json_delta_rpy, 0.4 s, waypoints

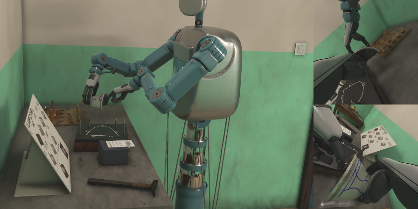R 531 -133 1005, 1 -1 -100, 51 86 0, 62, tips 3 12 123, 20 88 126, 2 90 126. L 405 -81 986, 16 -9 -98, -97 18 -17, 0, tips 33 -78 95, 29 -106 122, 5 -40 64. Base. Camera 661 1883 1535, -22 -94 -26, -98 21 6

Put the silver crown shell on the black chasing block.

{"right": {"position": {"x": -13.8, "y": 33.6, "z": -0.9}, "rotation": {"roll": 0.4, "pitch": 0.7, "yaw": -11.9}, "grip": 0.50, "thumb": {"thumb_x": 14.6, "thumb_y": 38.8, "thumb_z": -8.9}, "index": {"index_x": 0.6, "index_y": -29.8, "index_z": -3.9}, "middle": {"middle_x": 2.3, "middle_y": -17.3, "middle_z": -2.5}}, "left": {"position": {"x": 13.3, "y": 55.8, "z": 5.3}, "rotation": {"roll": -0.1, "pitch": -0.4, "yaw": -11.9}, "thumb": {"thumb_x": 0.0, "thumb_y": 0.0, "thumb_z": -0.1}, "index": {"index_x": 1.5, "index_y": -31.8, "index_z": -19.2}, "middle": {"middle_x": 0.0, "middle_y": 0.0, "middle_z": -0.1}}, "base": {"forward": -0.2, "left": -0.3, "turn_left": 0.0}}
